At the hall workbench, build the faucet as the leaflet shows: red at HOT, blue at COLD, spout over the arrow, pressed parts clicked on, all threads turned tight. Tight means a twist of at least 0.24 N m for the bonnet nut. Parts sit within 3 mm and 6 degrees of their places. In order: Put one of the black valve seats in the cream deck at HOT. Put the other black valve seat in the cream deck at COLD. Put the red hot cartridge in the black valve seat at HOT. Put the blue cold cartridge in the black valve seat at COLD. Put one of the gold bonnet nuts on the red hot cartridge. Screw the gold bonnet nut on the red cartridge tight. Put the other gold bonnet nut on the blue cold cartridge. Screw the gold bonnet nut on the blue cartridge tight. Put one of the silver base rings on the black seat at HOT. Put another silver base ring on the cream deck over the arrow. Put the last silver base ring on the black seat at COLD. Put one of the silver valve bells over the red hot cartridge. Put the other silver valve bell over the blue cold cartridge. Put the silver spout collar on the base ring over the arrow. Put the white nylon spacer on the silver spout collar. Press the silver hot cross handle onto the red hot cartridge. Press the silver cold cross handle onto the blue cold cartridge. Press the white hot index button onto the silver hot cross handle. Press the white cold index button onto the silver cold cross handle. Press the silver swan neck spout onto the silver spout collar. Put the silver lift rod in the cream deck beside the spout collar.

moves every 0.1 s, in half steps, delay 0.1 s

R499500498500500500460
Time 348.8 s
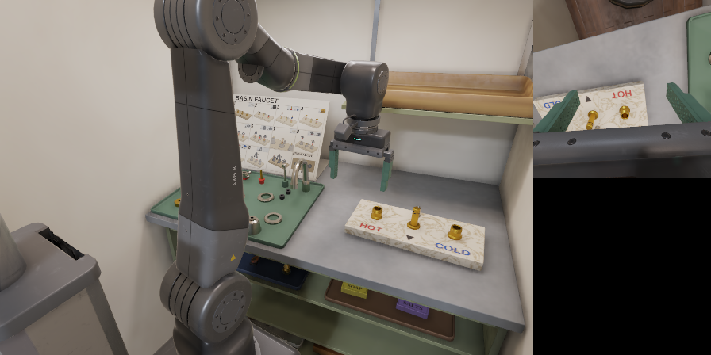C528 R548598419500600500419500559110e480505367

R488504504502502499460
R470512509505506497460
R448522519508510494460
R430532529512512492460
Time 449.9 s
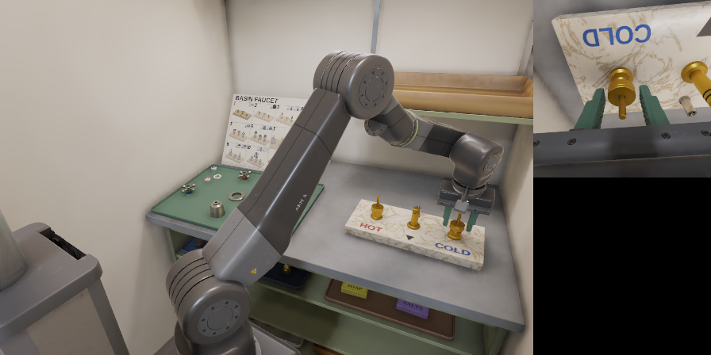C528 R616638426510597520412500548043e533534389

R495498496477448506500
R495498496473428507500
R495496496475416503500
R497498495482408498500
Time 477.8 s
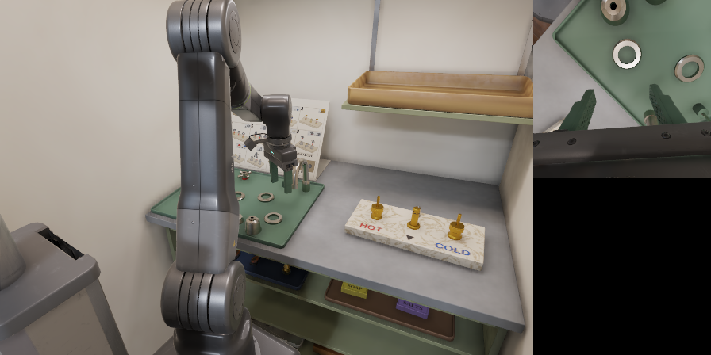C528 R501626469500600499444501583068e474515402

R460552600503452501500
R463550594503454501500
R471538571501464502500
R481524547501476502500
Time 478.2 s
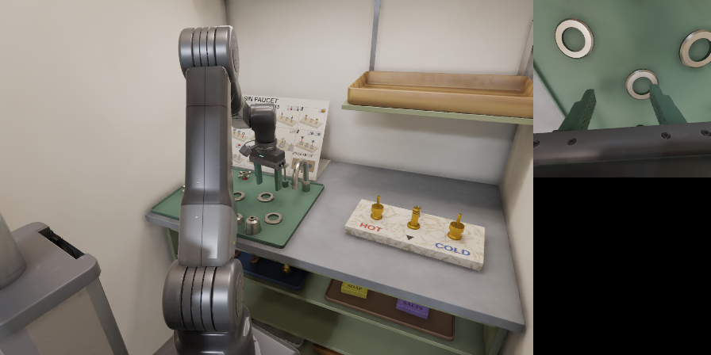C528 R492638491500600499418501558068e471526420

R490510521
R498502504
R503498498502500499500
hold
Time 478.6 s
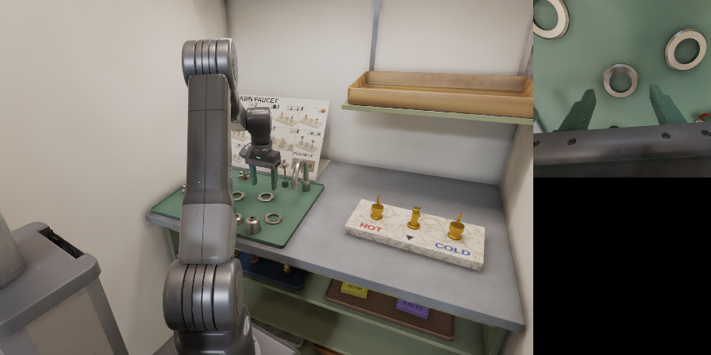C528 R491640495500600499414500552068e471528422

R501498497
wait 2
R503498498
R505496497
hold
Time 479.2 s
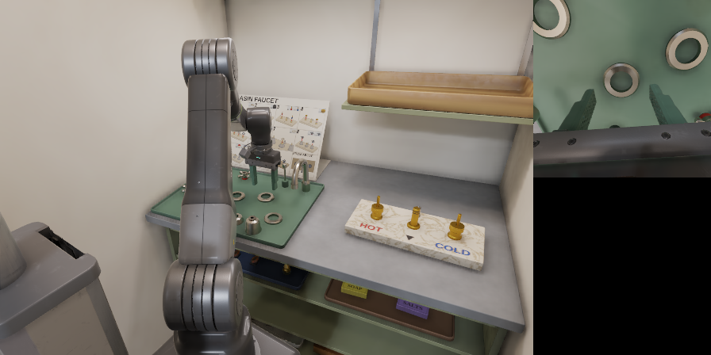C528 R491640495500600500414500551068e471528422

hold
hold
R501514497
R501528497
R501538497
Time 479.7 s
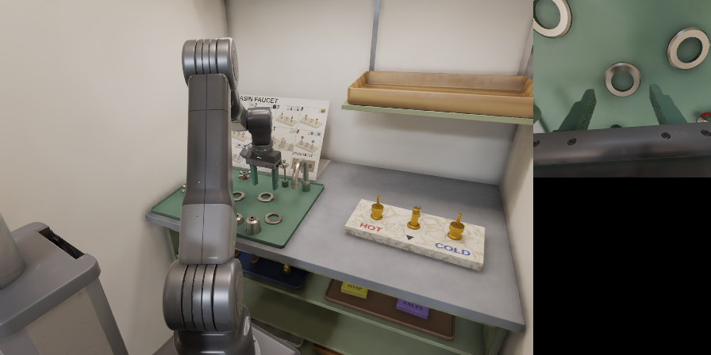C528 R491642495500600500414500551068e471529423

R499540496
R499534496
R501526497
hold
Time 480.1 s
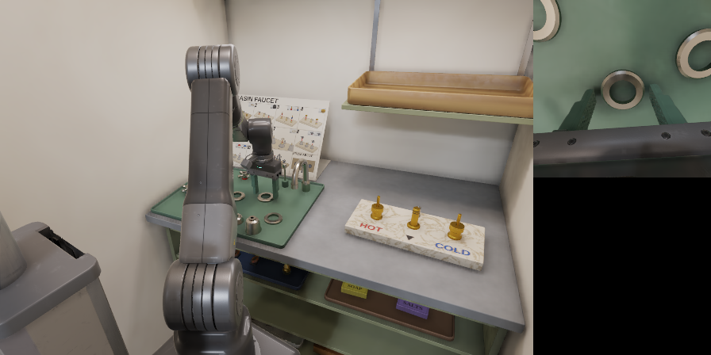C528 R491650495500600500414500551068e471532427

R501502497
R501498497500500500479
hold
hold
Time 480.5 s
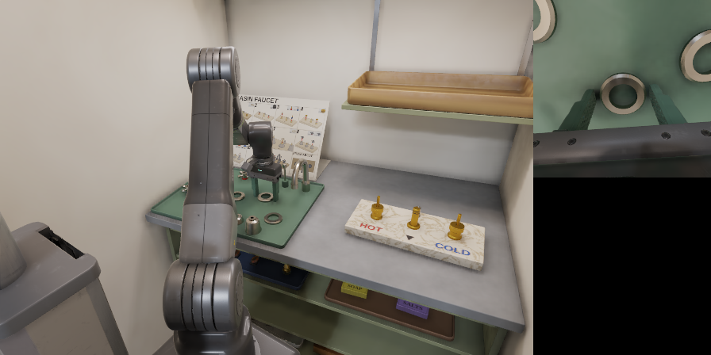C528 R491652495500600499414501551068e471533427

hold
hold
hold
hold
hold
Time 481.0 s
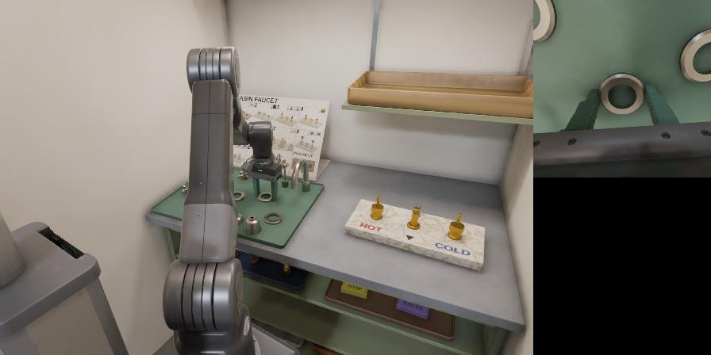C528 R491652495500600499414501551057e471533427

R501476497
R504452492
R513430476
R523418460
R530414445
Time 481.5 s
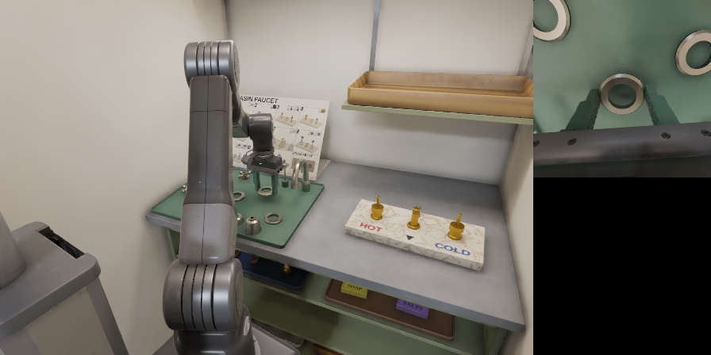C528 R493641492500600500414500551057e472525418

R535418437
R538422435
R538422435
R544428433
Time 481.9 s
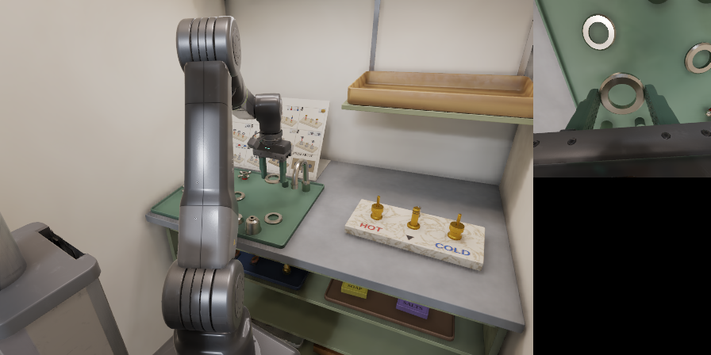C528 R501623478500600500414500551057e474515402

R552434435
R564446434
R575460436
R583476440
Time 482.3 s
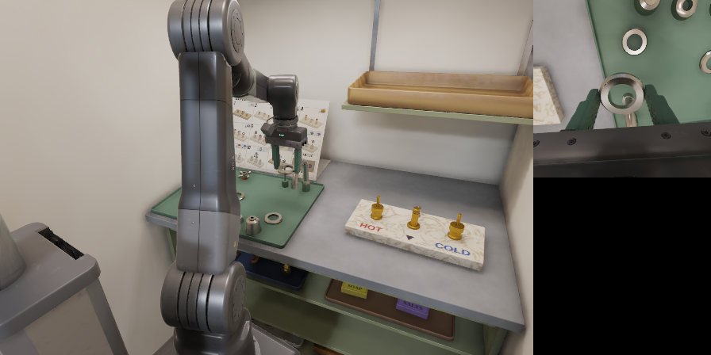C528 R513610464500600500414500551057e477510389

R589488446
R595500454
R596508460
R599518471
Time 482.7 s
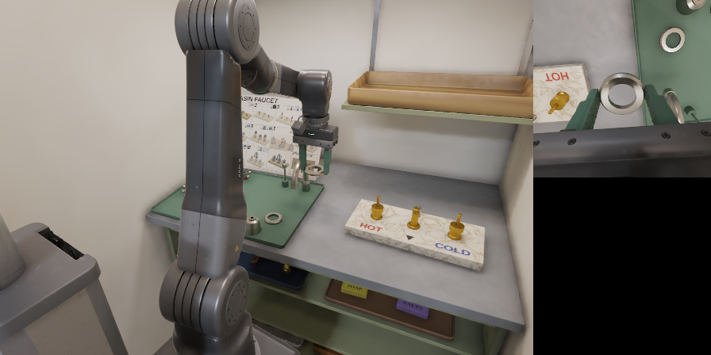C528 R533608453500600500414500551057e484510387

R600526480
R598534491
R595540497
R594544503
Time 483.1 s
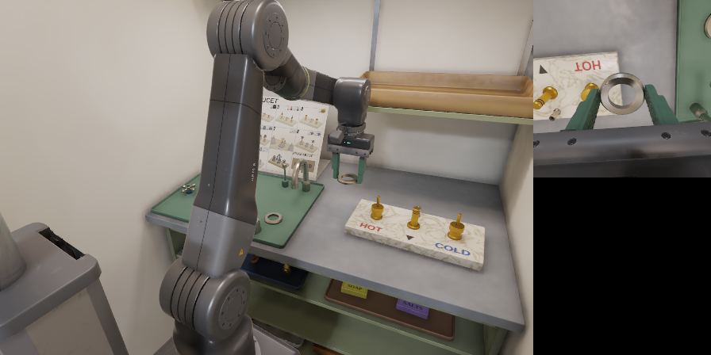C528 R555615450500600499414500551057e497515394

R588546505
R566550503
R538556503
R516554501
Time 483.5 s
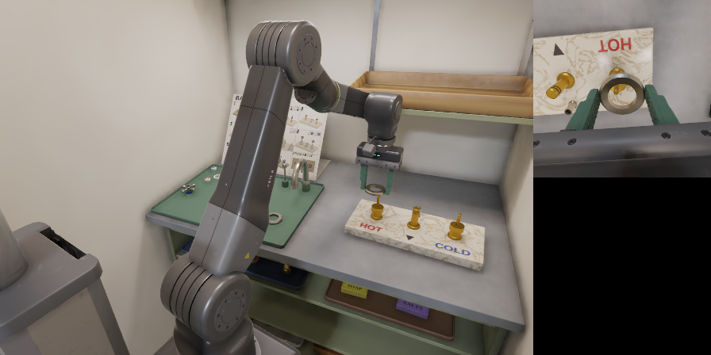C528 R571626450500600499414500551057e508524401

R502546499
R498524497
R497506499
hold
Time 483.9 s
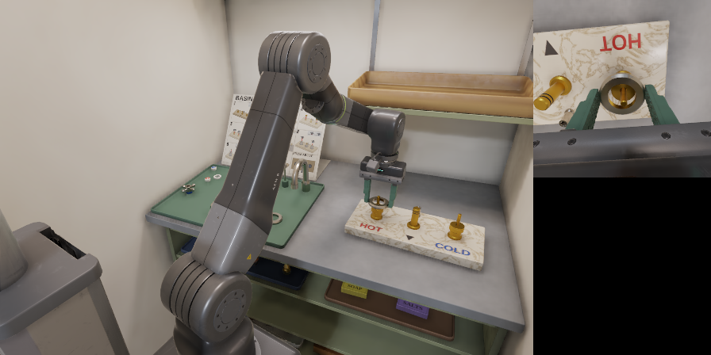C528 R573634451500600499414500551057e510526403

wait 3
R497498499
hold
hold
R497498499
hold
hold
R499506498
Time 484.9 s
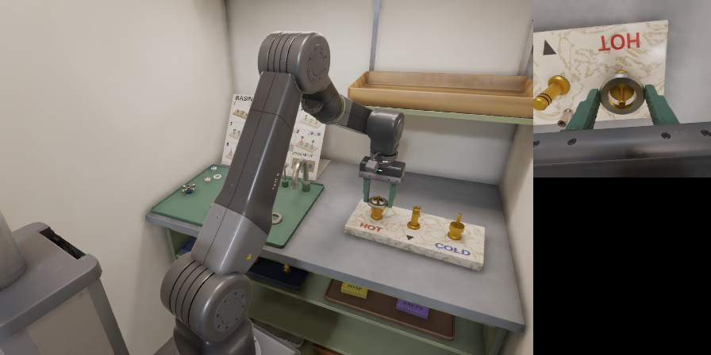C528 R572634451500600499414500551057e510526403

R499512498
R498514497
R498510497
R499506498
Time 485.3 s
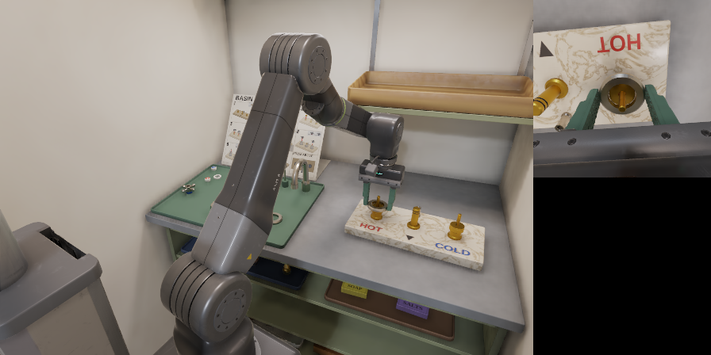C528 R572637451500600499414500551057e511527404

hold
hold
R497516499
R497532499
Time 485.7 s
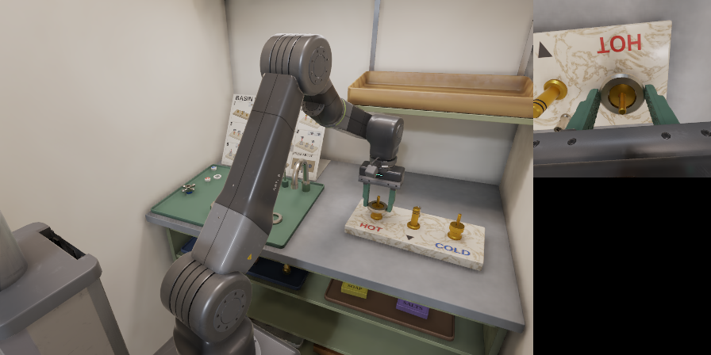C528 R572639451500600500414500551057e511527405

R499536498
R499530498
R499516498
hold
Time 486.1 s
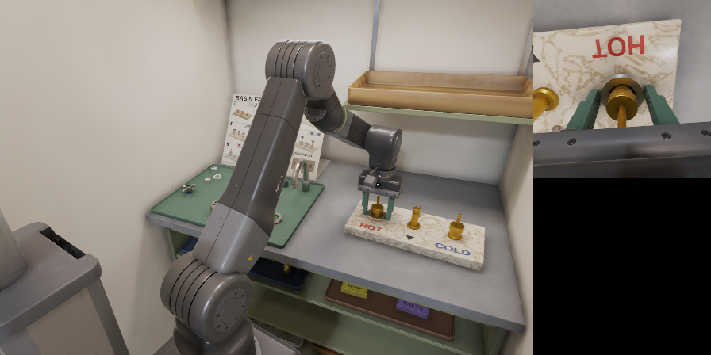C528 R572645451500600499414500551057e513530407

hold
R499498498500500500510
hold
hold
hold
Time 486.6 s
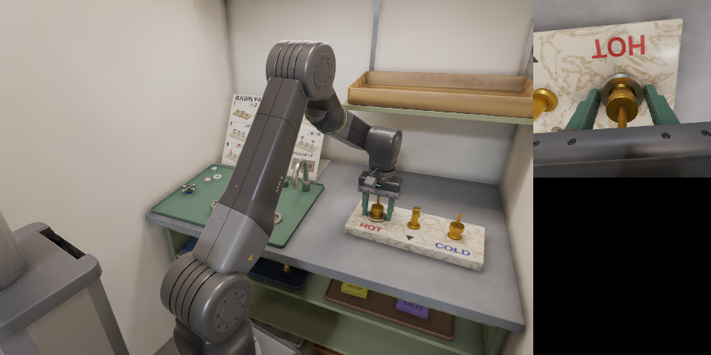C528 R572645451500600499414500551067e513530407

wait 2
R497478499
R497454499
R497426499
R494410502
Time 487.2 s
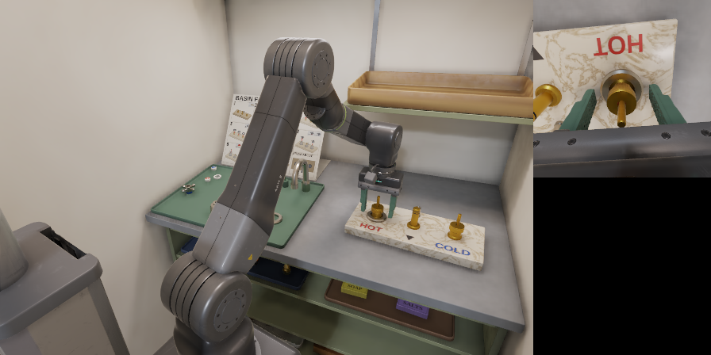C528 R572639451500600499414500551067e511526404

R471414510
R444428521
R425446532
R414460537
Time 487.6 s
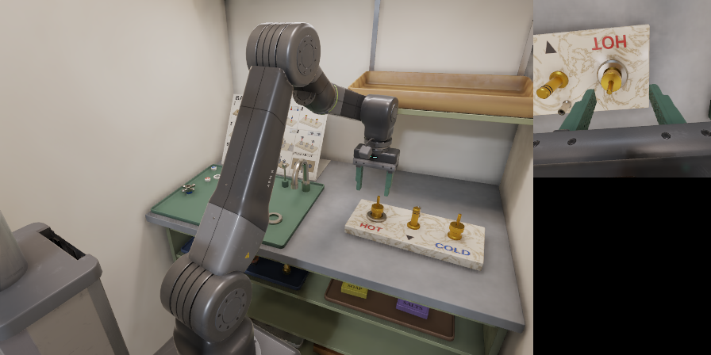C528 R564622454500600500414501551067e501520399

R408470539500500500500
R408472539
R407476537
R407482537
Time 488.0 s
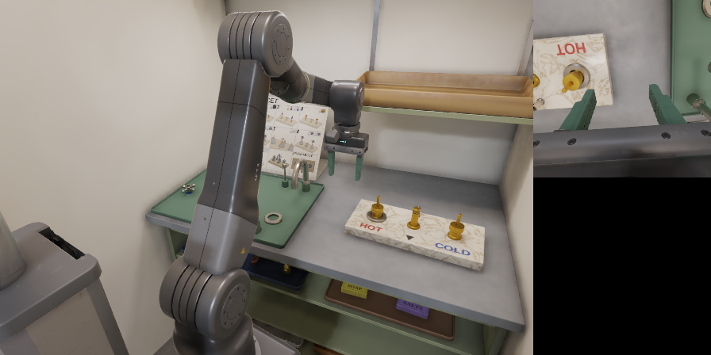C528 R545615463501600499414501551067e490516399

R405486539
R406490540
R406496540
R406500540
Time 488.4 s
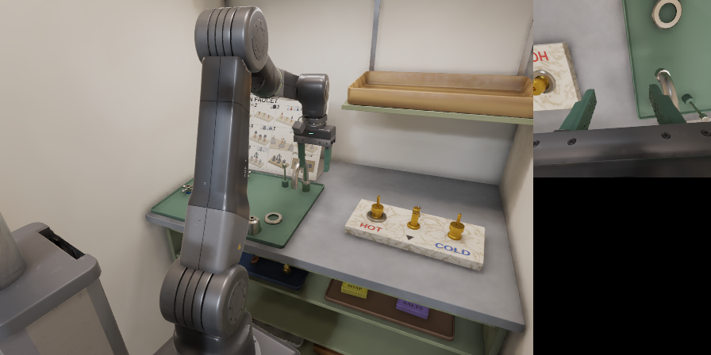C528 R524613473501600499414501551067e482515400

R405506539
R405512539
R408520539
R411528537
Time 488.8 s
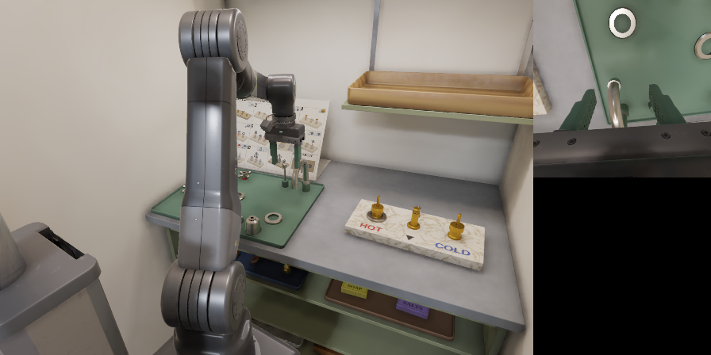C528 R503615482501600499414501551067e474516404

R415538535
R416546533
R419554531
R424558531
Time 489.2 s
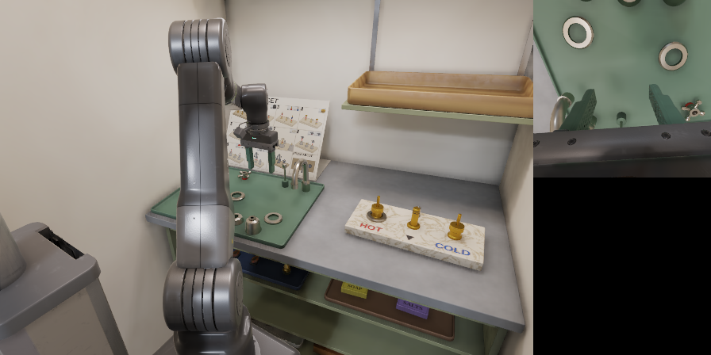C528 R485624490501600499414501551067e467521413

R427558531
R430556529
R444546521
R461532514
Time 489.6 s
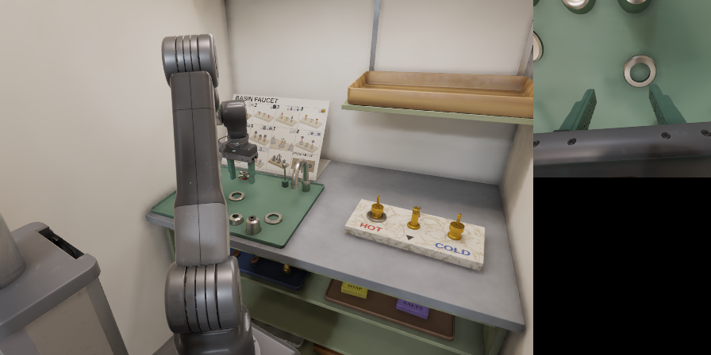C528 R469637497501600499414501551067e460528421

R480516506
hold
R501498497501500502500
hold
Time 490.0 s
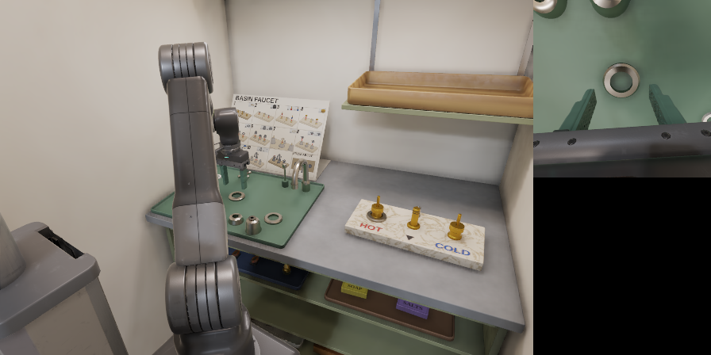C528 R465641499500600499414501552067e458529423

R501500497
R501512497
R501526497
R501534497
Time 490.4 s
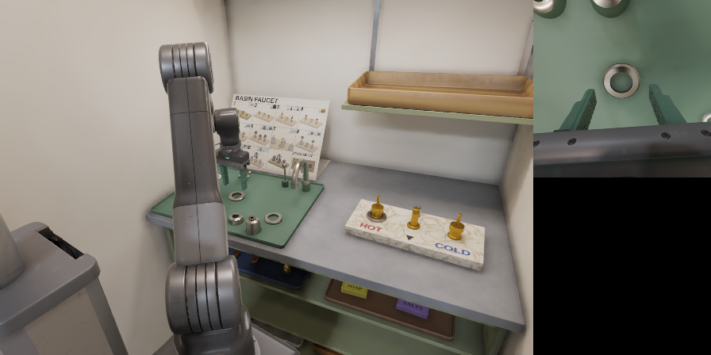C528 R465643499500600500414500552067e458531424

R501536497
R501532497
R501526497
R501512497
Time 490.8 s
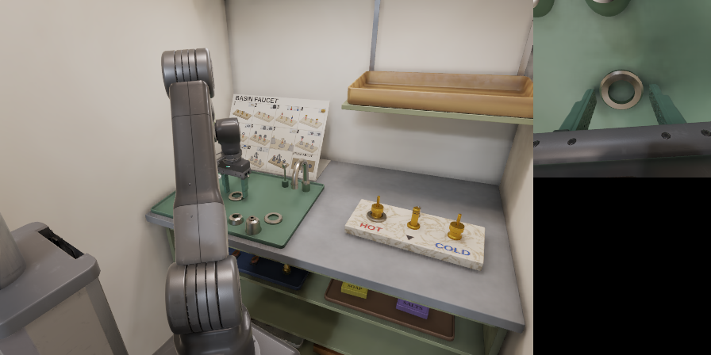C528 R465650499500600499414500552067e458534427

R501502497
hold
R501498497500500500480
hold
hold
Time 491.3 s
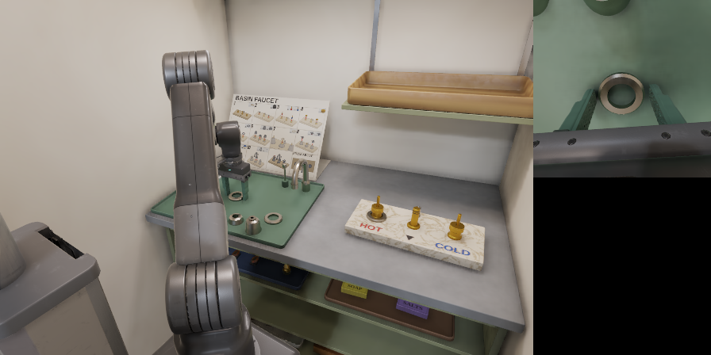C528 R465651499500600499414500552058e458534428

hold
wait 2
R501498497502500499491
hold
hold
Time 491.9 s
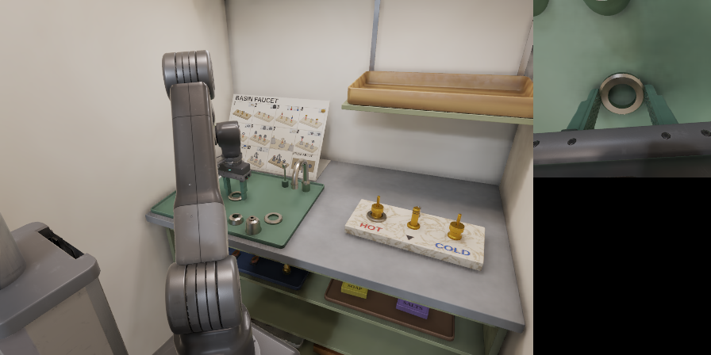C528 R465651499501600500414501552055e458534427

hold
hold
hold
R502498496
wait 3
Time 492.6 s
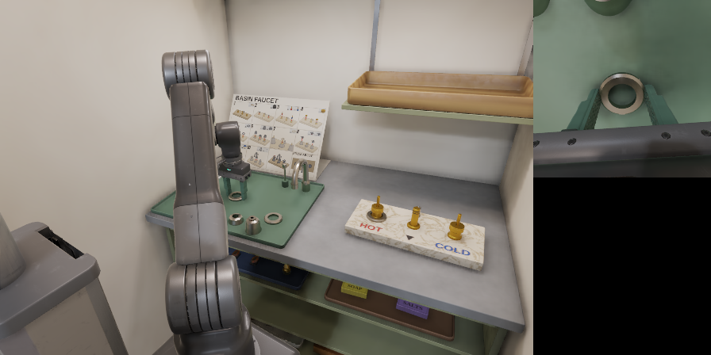C528 R466651499501600500414501552055e458534427

R504476495
R509454489
R529446465501500502500
R553452439
R570462425
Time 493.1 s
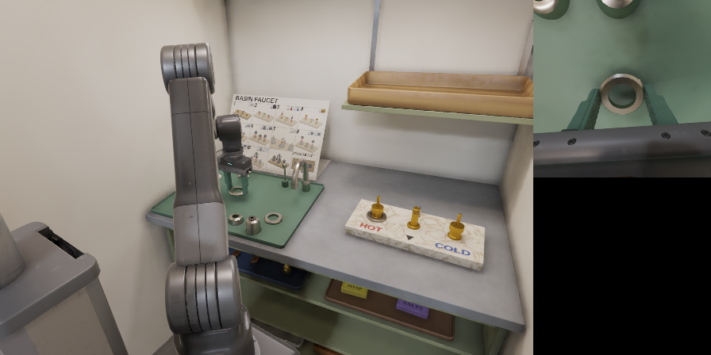C528 R470643494500600500414500551055e462526419

R574474420
R574480420
R576480421
R580478426499500498500
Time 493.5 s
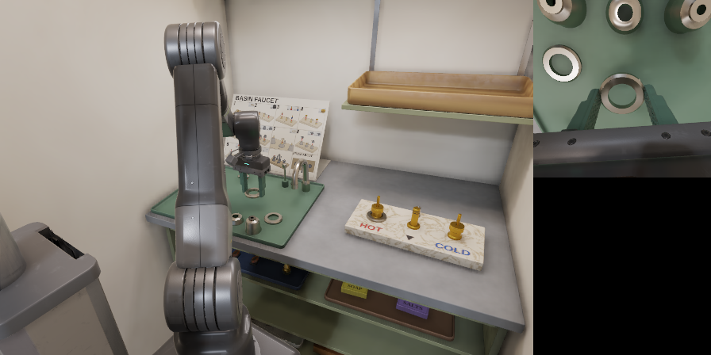C528 R486637477500600501414499551055e469518407

R585480429
R588482434
R592482439
R595482444
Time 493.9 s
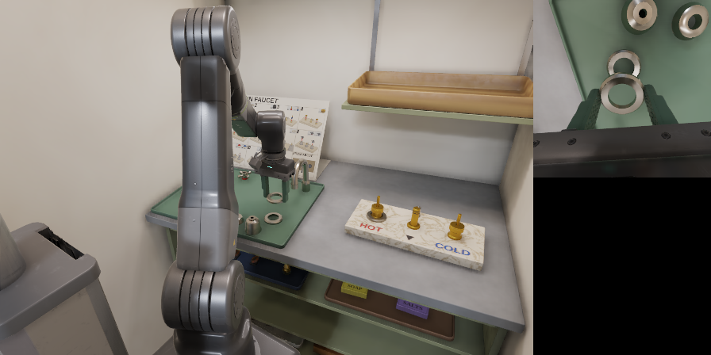C528 R504633462500600500414500552055e477513397

R597482447
R598484452
R597484455
R599484456
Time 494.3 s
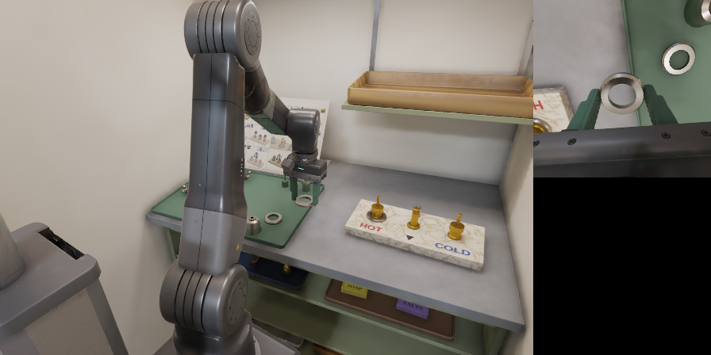C528 R526630451500600500414500552055e485512392

R601484460
R605486466
R606488471
R606490478
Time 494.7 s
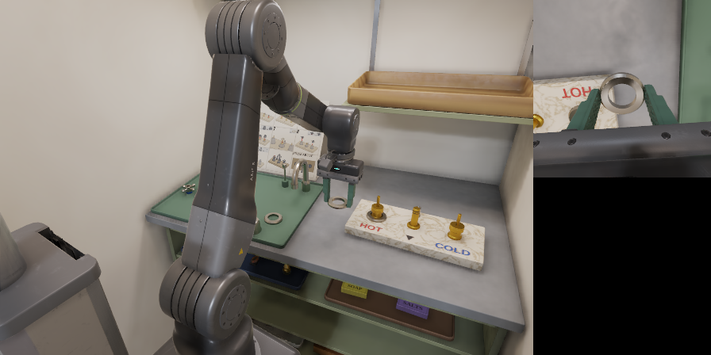C528 R548627443500600500414500552055e495514391

R607488482
R607490487
R607490489
R608490491
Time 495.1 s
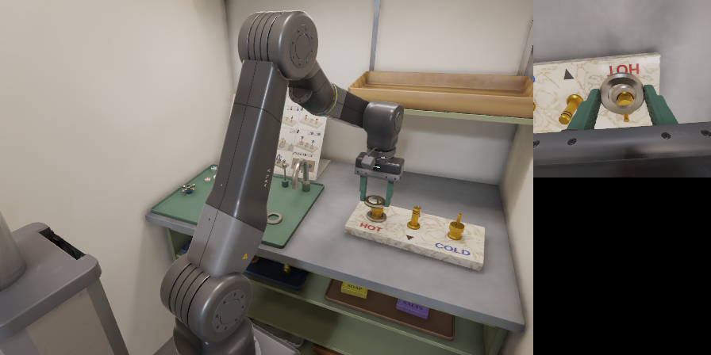C528 R572625439500600500414500552055e508520394

R604494492
R581512495
R554532497
R526544499
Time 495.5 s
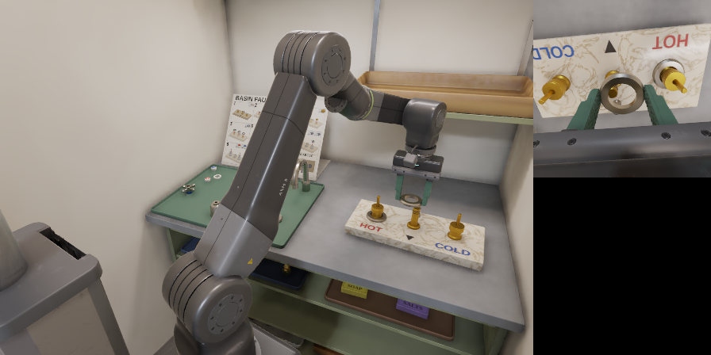C528 R592627437500600500414500551055e520528397

R506544498
R497526499
R496506501
hold
